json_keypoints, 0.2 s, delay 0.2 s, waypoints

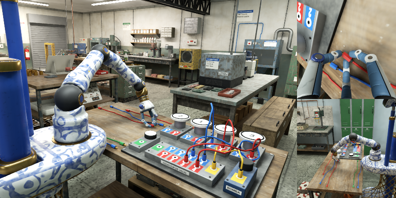R 564 -32 878, -6 -50 -87, 8 86 -50, 19, tips 0 -21 146, 15 8 146, -13 7 146. Base. Camera -369 -773 1363, 74 62 -26, 65 -76 3
{"arm": {"points": [571.2, 28.0, 981.8, 562.2, -48.5, 887.7, 565.5, -14.5, 868.0], "thumb": [0.0, -21.4, 145.6], "index": [14.7, 7.8, 146.1], "middle": [-13.4, 7.0, 146.1]}, "base": [0.0, 0.0, 0.000]}

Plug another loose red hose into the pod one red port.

{"arm": {"points": [573.8, 59.9, 960.2, 563.8, -37.0, 889.1, 565.3, -20.5, 870.7], "thumb": [0.0, -21.2, 145.1], "index": [11.9, 6.8, 144.7], "middle": [-10.5, 6.1, 144.9]}, "base": [0.0, -0.1, 0.000]}
